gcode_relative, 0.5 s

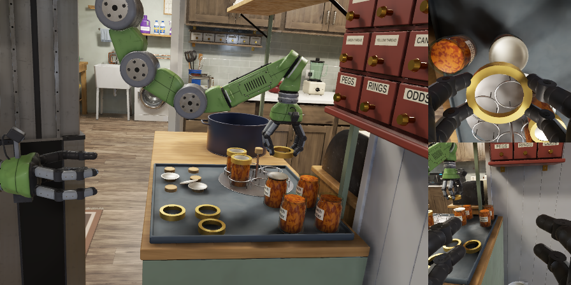R 447 34 226, 30 95 0, 95 -30 0, 81, tips 18 -49 147, 18 48 147, -18 48 147, -18 -49 147. L 363 637 182, -2 2 -100, -48 -87 -1, 55, tips 19 35 146, 18 -36 146, -18 -35 146, -18 35 146. Base. Camera 1118 -144 485, -79 55 -27, 55 83 7

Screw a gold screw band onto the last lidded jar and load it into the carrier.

T1 G91 G1 X0.2 Y-0.4 Z0.0 A0.0 B0.0 C0.0 S81.5
T2 G91 G1 X13.1 Y-15.5 Z-24.4 A0.9 B1.0 C-2.8 S40.5
